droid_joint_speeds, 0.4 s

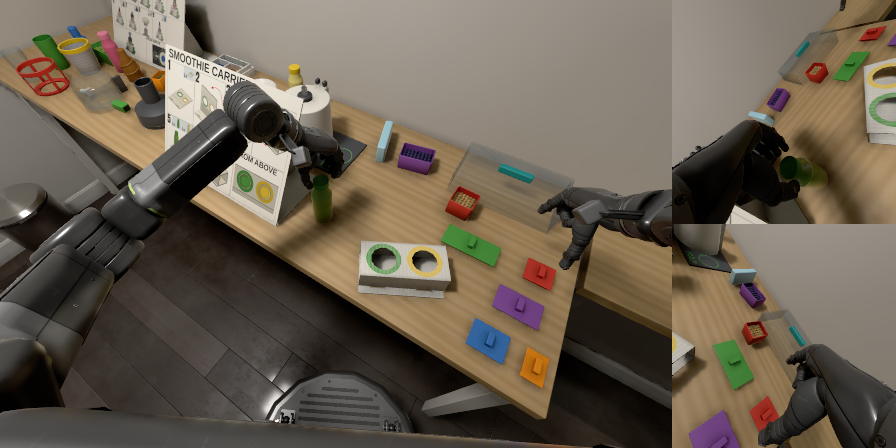R joints 103 89 -114 126 55 -53 50, 398 -371 152, 0 0 -100, 100 0 0, 71, tips 16 -12 123, 15 104 124, 6 43 74, -9 41 66, -21 39 59. L joints 55 28 -50 94 58 -73 -1, 524 63 139, 0 0 -100, -64 77 0, 44, tips 15 -17 124, 21 -76 126, 4 -77 126, -12 -77 122, -28 -78 109. Torso joints 307. Base. Camera 80 3 607, 57 4 -82, 6 -100 0

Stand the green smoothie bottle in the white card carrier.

[0.00, 0.00, 0.00, 0.00, 0.00, 0.00, 0.00, 0.26, 0.000, 0.000, 0.000, 0.000, 0.000, 0.000, 0.000, 0.000, 0.000, 0.000, 0.000, 0.000, 0.000, 0.000, 0.000, -0.03, 0.00, -0.01, -0.01, -0.02, 0.04, -0.01, 0.85, 0.000, 0.011, 0.000, 0.000, 0.005, 0.001, 0.000, 0.018, 0.000, 0.000, 0.016, 0.000, 0.000, 0.016, 0.000, 0.000, 0.000, 0.000, 0.000]
